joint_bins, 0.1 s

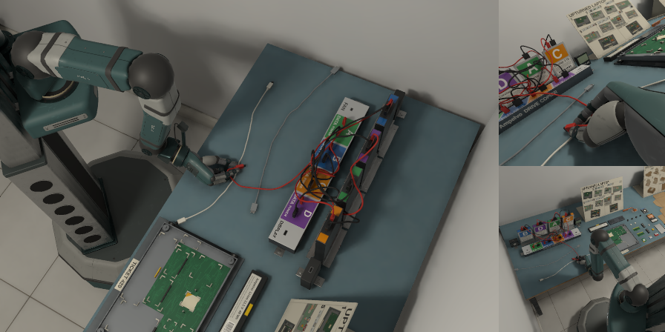R joints 42 71 129 -89 77, 433 -287 14, 91 -3 -41, -6 -100 -5, 0, tips 15 36 124, 16 53 126, 6 45 63. Torso joints 681. Base. Camera 342 -997 1431, 8 44 -89, 94 -33 -7

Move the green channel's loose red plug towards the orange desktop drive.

129 122 132 130 128 0 128 128 128 128 128 128 128 128 128 128 128 128 128
